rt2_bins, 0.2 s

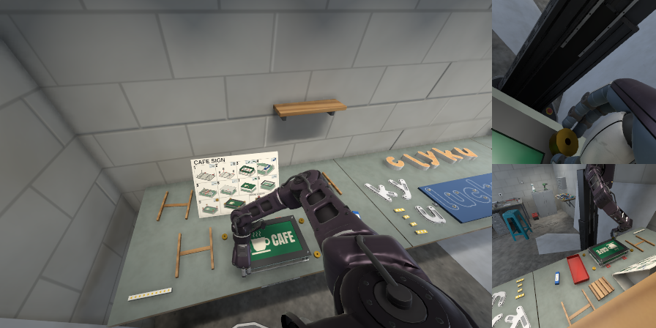R 325 -145 896, 0 0 -100, -89 46 0, 25, tips 13 20 104, 20 58 105, 5 58 105, -8 35 47, -18 35 43. Base. Head -28 42. Camera 126 -41 1607, 66 -35 -67, -47 -89 0

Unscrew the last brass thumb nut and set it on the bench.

0 128 128 128 127 127 49 182 128 129 128 128 128 128 128 128 128 128 128 128 128 128 128 128 128 128 128 128
